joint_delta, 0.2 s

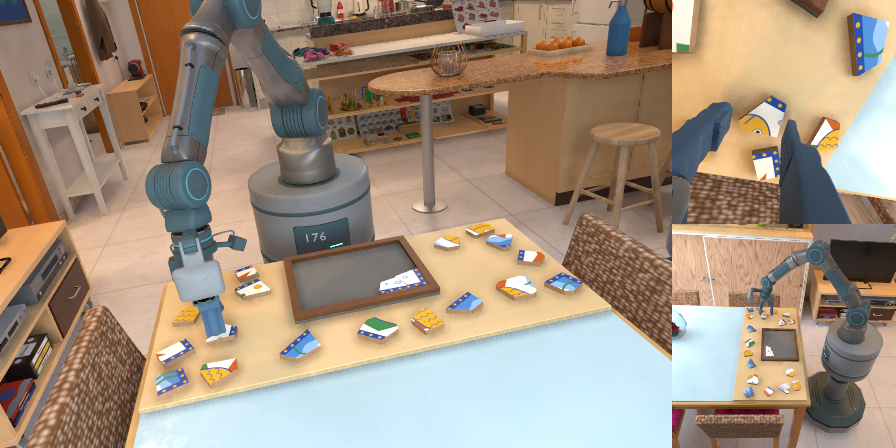R joints 26 40 98 10 34 50, 592 -249 797, 18 2 -98, 98 11 18, 62. Torso joints 81. Base. Camera 1309 -118 1295, -89 12 -43, 19 98 -11

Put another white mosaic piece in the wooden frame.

R499510502503488497500 B500500500
